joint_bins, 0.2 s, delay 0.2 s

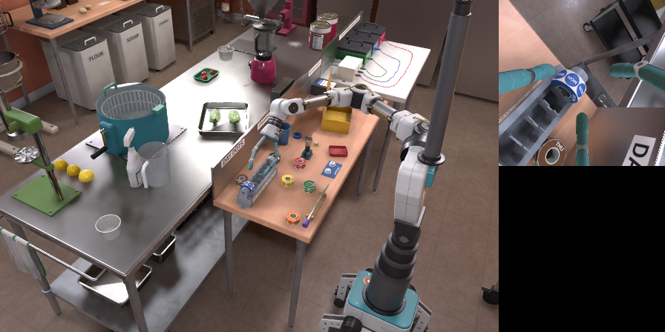R joints 95 35 -86 93 117 -54 26, 659 64 170, 2 73 -68, 91 27 31, 72, tips 0 -42 199, 37 21 200, -37 21 200. Torso joints 276. Base. Camera -4 1309 1318, 38 -68 -63, -87 -49 1

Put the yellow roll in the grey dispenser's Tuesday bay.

141 125 118 135 118 110 149 105 128 128 128 128 128 128 128 128 128 128 128 128 128
